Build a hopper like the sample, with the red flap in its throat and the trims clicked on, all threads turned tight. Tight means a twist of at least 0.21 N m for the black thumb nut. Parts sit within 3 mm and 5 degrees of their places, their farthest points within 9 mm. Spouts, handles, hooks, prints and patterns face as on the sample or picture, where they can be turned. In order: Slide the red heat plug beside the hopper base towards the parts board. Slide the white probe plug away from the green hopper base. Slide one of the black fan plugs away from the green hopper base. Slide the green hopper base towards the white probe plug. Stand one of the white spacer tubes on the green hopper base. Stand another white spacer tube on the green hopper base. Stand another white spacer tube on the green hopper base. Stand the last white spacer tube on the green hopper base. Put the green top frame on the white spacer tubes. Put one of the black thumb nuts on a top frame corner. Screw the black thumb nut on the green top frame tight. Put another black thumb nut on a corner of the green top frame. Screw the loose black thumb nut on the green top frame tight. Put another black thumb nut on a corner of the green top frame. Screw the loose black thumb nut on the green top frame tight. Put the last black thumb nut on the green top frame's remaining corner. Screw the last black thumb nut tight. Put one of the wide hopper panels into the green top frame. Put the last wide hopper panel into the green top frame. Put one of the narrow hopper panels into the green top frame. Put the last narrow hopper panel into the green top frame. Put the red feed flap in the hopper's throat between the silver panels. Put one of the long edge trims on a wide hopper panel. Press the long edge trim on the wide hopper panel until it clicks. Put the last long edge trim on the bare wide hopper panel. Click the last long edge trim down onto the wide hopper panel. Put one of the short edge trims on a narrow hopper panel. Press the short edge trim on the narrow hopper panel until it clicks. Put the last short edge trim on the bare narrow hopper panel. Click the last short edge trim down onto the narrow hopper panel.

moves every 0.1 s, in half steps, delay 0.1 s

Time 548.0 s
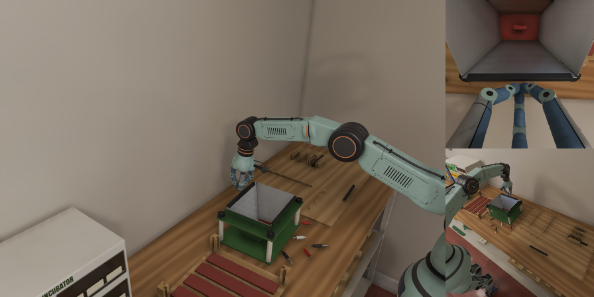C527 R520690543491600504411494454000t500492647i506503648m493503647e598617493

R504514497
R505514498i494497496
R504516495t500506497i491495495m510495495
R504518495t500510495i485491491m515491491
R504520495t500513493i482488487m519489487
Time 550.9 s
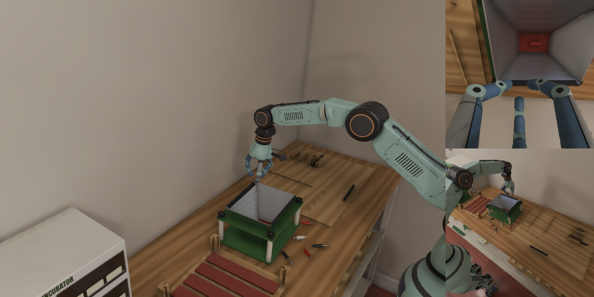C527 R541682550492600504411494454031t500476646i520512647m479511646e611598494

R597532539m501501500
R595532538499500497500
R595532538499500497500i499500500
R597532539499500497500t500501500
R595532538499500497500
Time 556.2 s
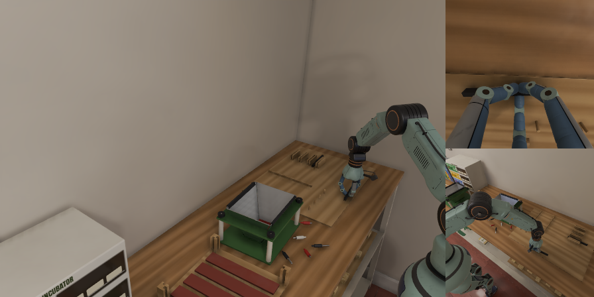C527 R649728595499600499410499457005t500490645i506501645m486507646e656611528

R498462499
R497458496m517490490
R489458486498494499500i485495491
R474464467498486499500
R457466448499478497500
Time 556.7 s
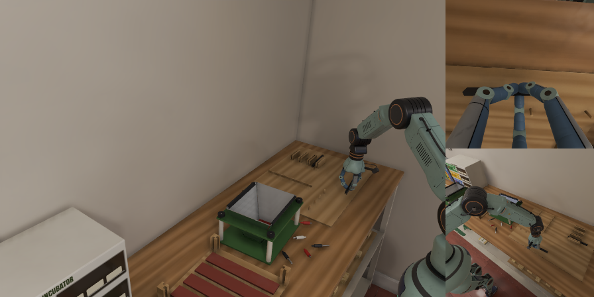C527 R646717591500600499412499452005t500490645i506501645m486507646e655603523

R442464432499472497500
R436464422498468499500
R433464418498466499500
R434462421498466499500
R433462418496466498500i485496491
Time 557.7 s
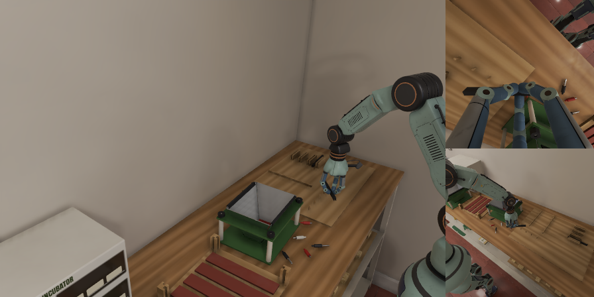C527 R610697548504600498457500410005t500490645i506501645m486507646e639577493

R419462434496468500500
R417464437496468500500
R413466442497468501500i485497492
R408464446497468501500
R410466452496470500500
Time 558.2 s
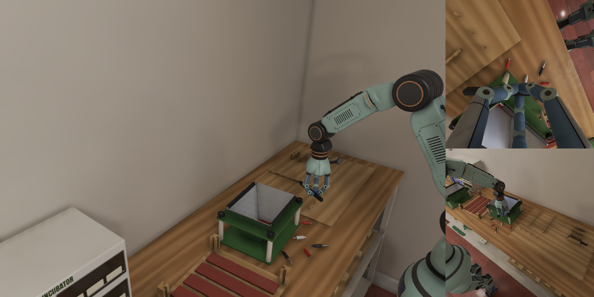C527 R587687531505600497487498401005t500490645i506501645m486507646e632574482

R408468455496470500500
R407468454497470501500
R404466455497470501500
R404466455497470501500
R404468455497470501500
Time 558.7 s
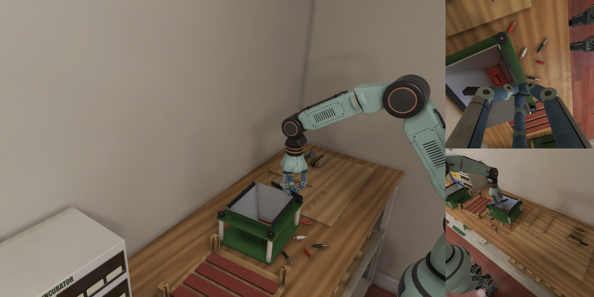C527 R561678518506600496516495401005t500490645i506501645m486507646e622578477

R404468455497470501500
R403470457497470501500
R401472456496468500500
R418500462496474500500
R442544474497482501500
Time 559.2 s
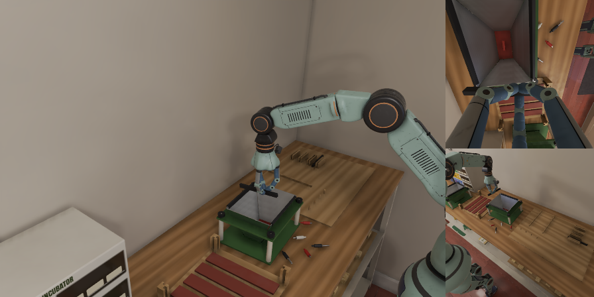C527 R536671506508600495543492410005t500490645i506501645m486507646e607588475

R467566486499490502500
R487560494
R500540500t500509495i485498492m517490490
R502518501
hold
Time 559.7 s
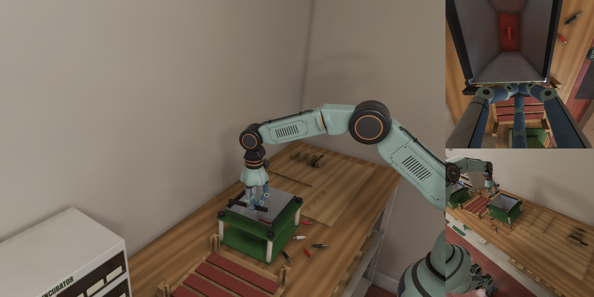C527 R531684505507600495547492412005t500490645i506501645m486507646e602594475

hold
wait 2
R504514497501500503500
R506526492502502505500
R506528492504502506500
R504524495
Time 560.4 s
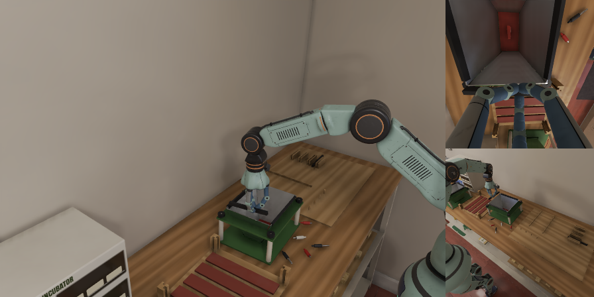C527 R532688503505600496546494411005t500491645i506501645m486507646e603593475

R503520499t500508495i486494490m518491490
R502516501
R500510500
hold
R499502497
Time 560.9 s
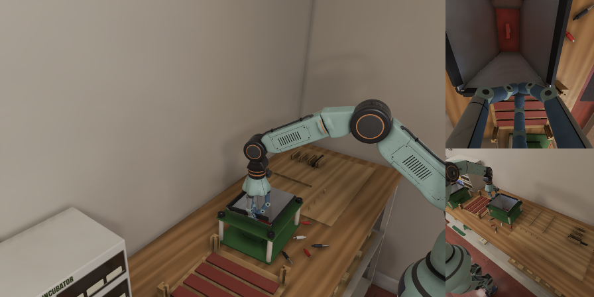C527 R532692503504600497546496411005t500490644i506501645m486507646e603594475

R499504497
R499504497i485496492m517491491
R499504497
R499504497
R497504496
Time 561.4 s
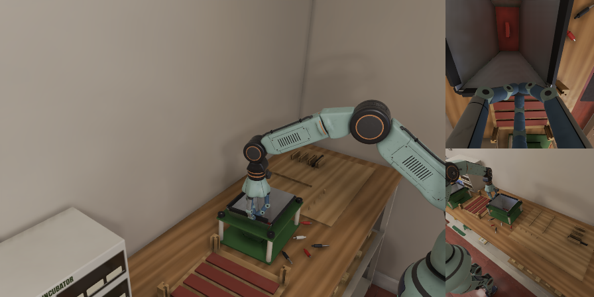C527 R532693503504600497546496411005t500490644i506501645m486507646e602594475

hold
R496502498t500508496m517490490
R498502499i486494491m517491490
hold
hold
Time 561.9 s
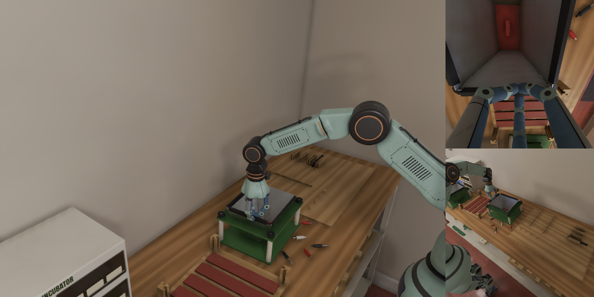C527 R532694502504600497546496411005t500490645i506501645m486507646e602594474

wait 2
R499500497510500494500t500506497i489496493m515493492
R498502495519500489500t500504498i491498495m512494494
R496502494522500486500t500503499i492498496m511495495
R495502496520500486500t500503499i493499497m510496496
R497502496517500488500t500502499i494499497m509496496
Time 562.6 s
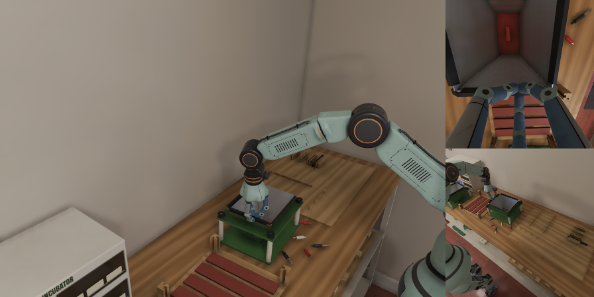C527 R532694502512599510546504411006t500489645i507501645m486507647e598597470

R499504497512500493500i494500497
R500504500t500502499i495500497m508496496
Rm508497496
Ri495500498
Rt500501499
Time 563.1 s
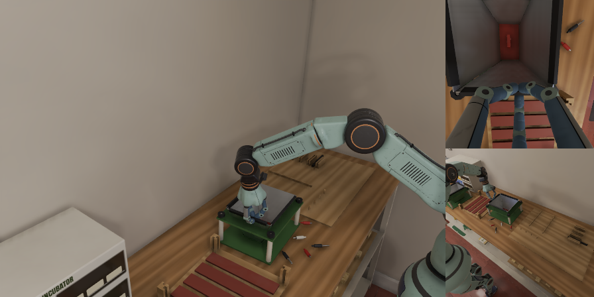C527 R532695502517597517546508411007t500489645i507501645m486507647e597598469

R500500500m508497497
hold
Rm507497497
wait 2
Rt500501500i497501498
Rt500498501i501504500m503499498
Rt500494501i507507501m500501499
Rt500493502i508507502m499502500
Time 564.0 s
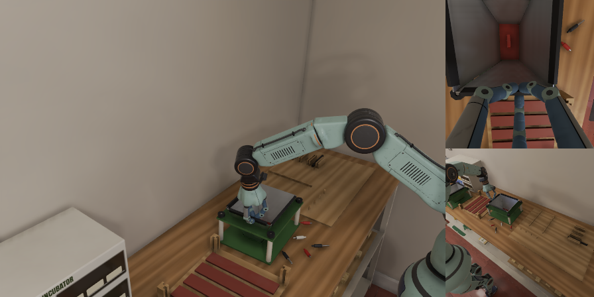C527 R532695502516597517546508411011t500486646i510504645m485508647e597598469

Rt500494501i508507501m499502500
Rt500498501
R500494500i501501500
R499480497
R492470498
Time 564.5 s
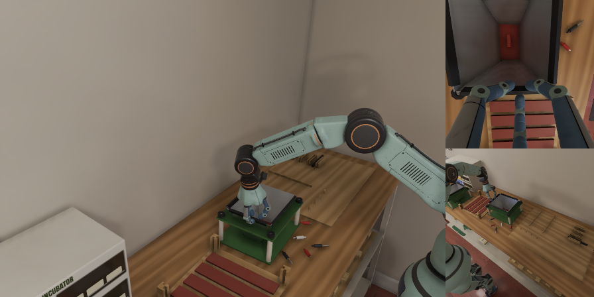C527 R531693502516597517546508411022t500481647i516510647m484510647e597597469

R481468502501498503500
R471470504499498506500
R468472507498500508500
R475482506499500506500
R489492504
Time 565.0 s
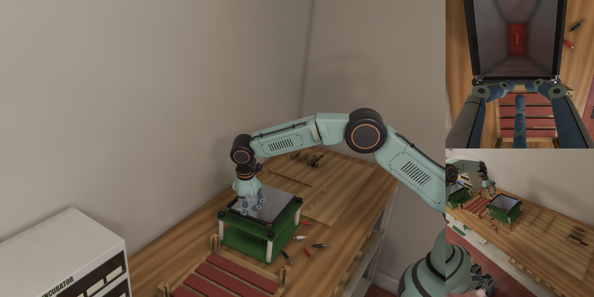C527 R525685502512598517546510412021t500481647i516509647m484510647e597598469

hold
R500500500
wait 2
Rt500506499i496497500m504497500
hold
Rt500506500i496497500m505497500
Rt500504500i495498500m505497500
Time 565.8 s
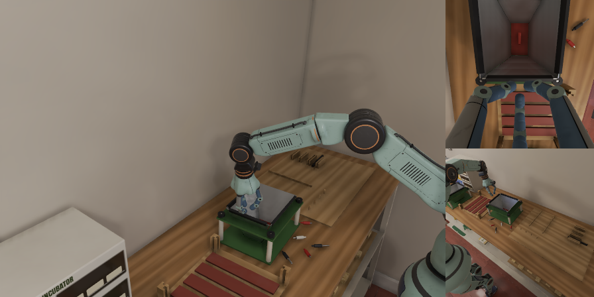C527 R524685503511598517546510412013t500487646i513507647m487507647e597598469

Rt500505500i495498500m505497500
Rt500505500i495497500m505497500
Rt500505500i495497500m505497500
Rt500504500i495497500m505497500
Rt500504498i495497497m506496497
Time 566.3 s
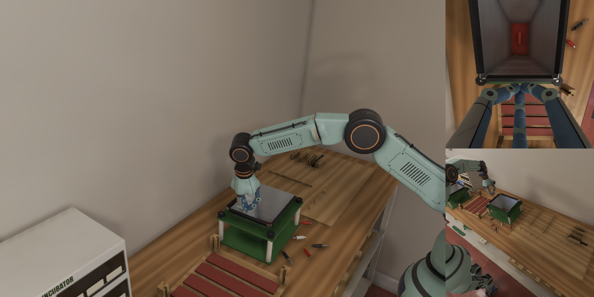C527 R524685503511598517546510412000t500493647i507504648m493504648e597598469

Rt500506497i493496496m507496496
R500506500m507496496
R498520499m507496496
R498528499
R498530499
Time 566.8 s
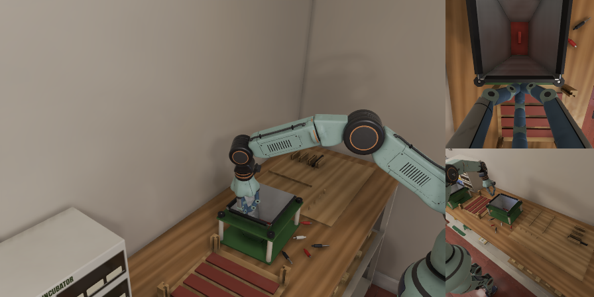C527 R524688502511598517546510412000t500493647i507504647m494504648e596600469

R500524500
R504518502
R503514504
R502514505
R504516506t500508496i491494495m509494494
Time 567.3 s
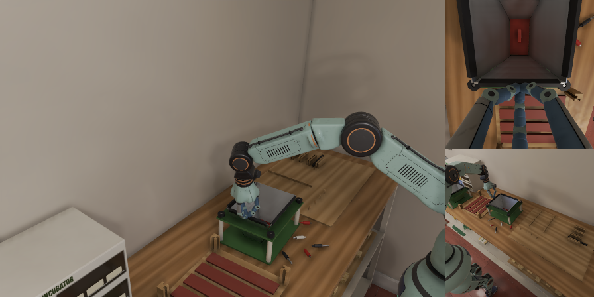C527 R524693503511598517546510412000t500493647i506504647m494504648e595601469

R504518506t500512494i485491491m515491490
R504520506t500515492i482489488m519489487
hold
R503516504
R502508501
R499496497
R498482495
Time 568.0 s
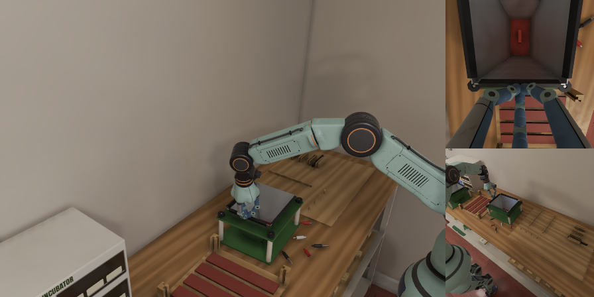C527 R525693503511598517546510412000t500495647i505504647m494504647e595601469

R495466496
R499458497
R500468500
R500484500
hold
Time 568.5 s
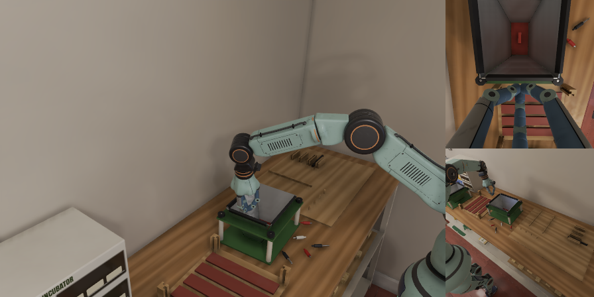C527 R524685502511598517546510412000t500495647i505504647m494504647e597598469

hold
Rt500512494i485491491m516491490
Rt500504498i494496497m507496496
Rt500503498i495497497m506497497
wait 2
B500499500
Ri495497497 B500497500
B500495500
B500493500
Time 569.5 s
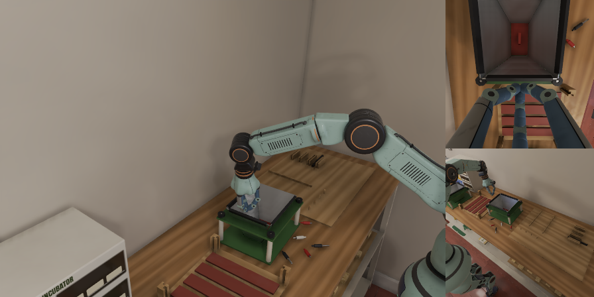C527 R525685503511598517546510412000t500493647i506505647m494504648e597598469

B500490500
B500487500
B500485500
Rm506497497 B500483500
B500480500
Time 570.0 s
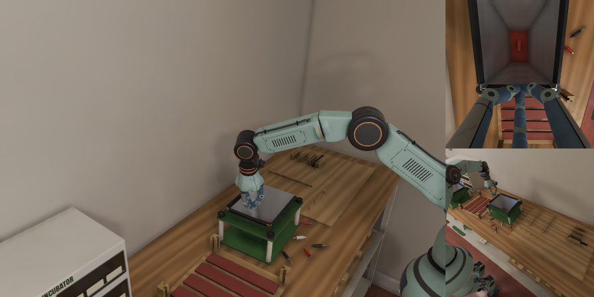C527 R529685509511598517546510412000t500493647i506505647m494504648e602598475

B500478500
Rt500504498 B500476500
B500474500
B500471500
B500469500
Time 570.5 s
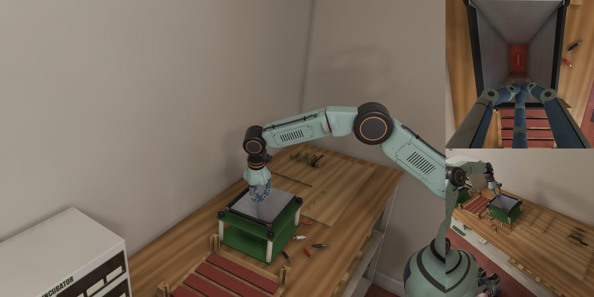C527 R537685520511598517546510412000t500493647i506505647m494504648e610598486

B500468500
Rt500503498 B500468501
B500466501
B500465500
Ri495497497 B500463500
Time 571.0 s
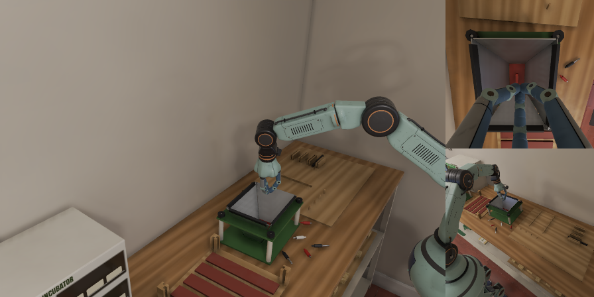C527 R548685534511598517546510412000t500493647i506504647m494504648e621598501

Rt500504498 B500462500
B500461500
Rm505498496 B500462500
B500461500
B500461500
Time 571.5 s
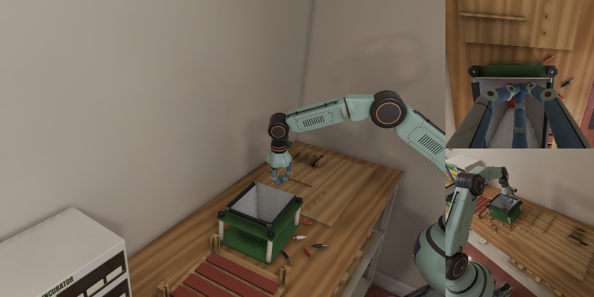C527 R561685552511598517546510412000t500493647i506504647m493504647e634598518

B500460500
B500460500
B500461500
B500462501
B500462501
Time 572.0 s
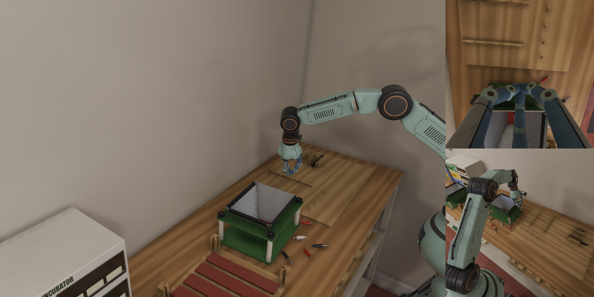C527 R574685569511598517546510412000t500493647i506504647m493504647e647598535

B500462500
B500463500
B500465500
B500466500
B500467500
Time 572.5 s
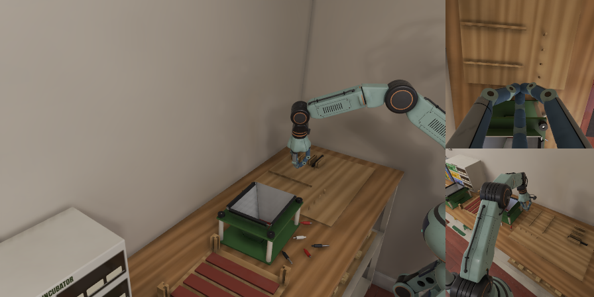C527 R586685585511598517546510412000t500493647i506504647m493504647e659598551

B500469500
B500471500
Rt500503498 B500473500
B500474500
Ri496497497 B500476500
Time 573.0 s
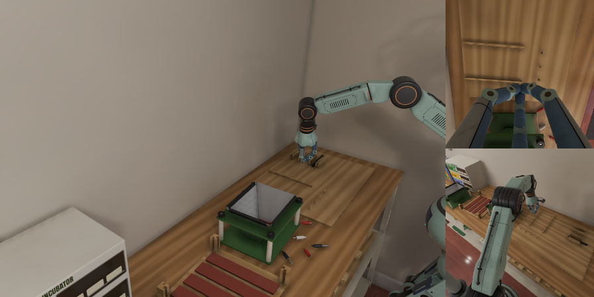C527 R595685597511598517546510412000t500493646i506504647m493504647e668598564

B500478500
B500481500
B500483500
B500485500
B500487500
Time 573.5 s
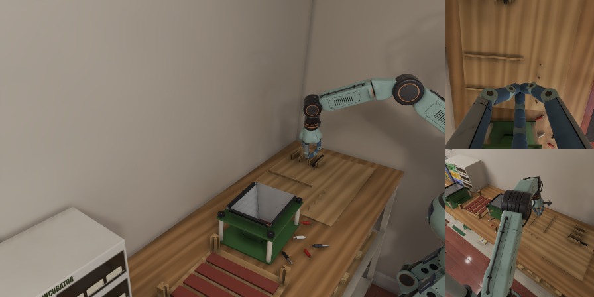C527 R602685606511598517546510412000t500493646i506504647m493504647e674598572

B500490500
B500493500
B500496500
Rm506498498
hold
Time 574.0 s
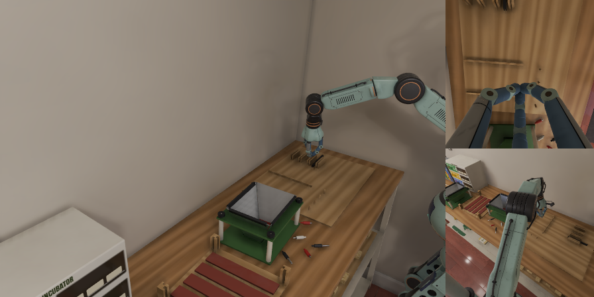C527 R604685609511598517546510412000t500493646i507504647m493504647e676598575

hold
R507506517501510503500t500502499i496498498m505498498
R518512536500520504500t500496499i502501499m498502498
R531518560500532509500t500488500i510506500m490506499
R538524577501542512500t500485500i513507500m487508500
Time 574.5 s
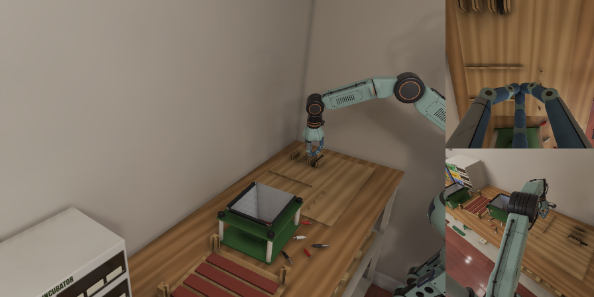C527 R607687616510598515533511406006t500488646i509506646m491506646e678598579

R543528586500546513500
R543530588500548513500
R545530589500550513500t500499500i502501500m498501500
R544530587499550511500
R544530591499552511500m500499500
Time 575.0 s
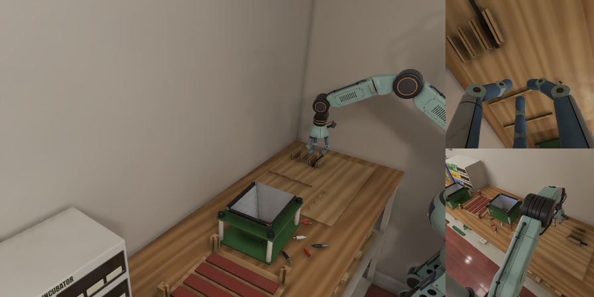C527 R619695639505599511486512402029t500477646i520511646m481512647e684599592

R544530591498550513500t500501500i499500500
R545530589496548512500m501499500
R546528587497550510500
R543530588497550510500
R543530588496550509500i500499500
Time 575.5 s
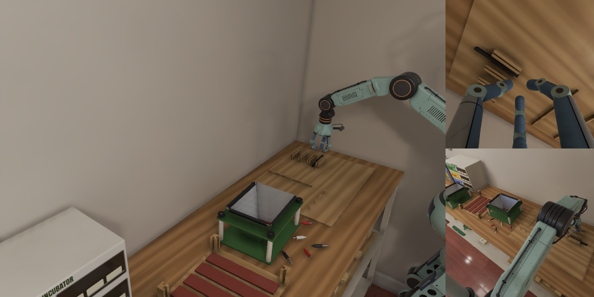C527 R631704664499600507441505420028t500478646i519511646m482511647e689606606

R545532589496550509500
R543532588496550509500
R542534583496548507500
R538538572496542507500
R523542545498524504500
